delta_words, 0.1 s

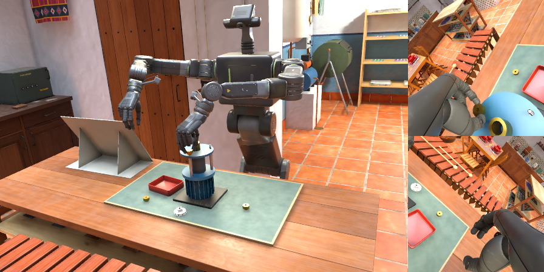R -323 403 1350, 0 100 0, -33 0 -94, 41, tips 15 19 124, 24 75 126, 6 74 125, -10 40 66, -22 39 59. L -88 446 1133, 0 100 0, 86 -1 51, 9, tips 14 -29 124, 16 -62 125, 6 -44 64, -9 -41 57, -21 -41 52. Base. Camera 1519, -2 33 94, 100 7 0

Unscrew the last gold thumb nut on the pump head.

R right 0 open 1t500500500i500499500m500500500r500500500l500500500 L away 1 ccw 24 close 9t502490498i500510497m500499499r499499499l500500499 B500500500
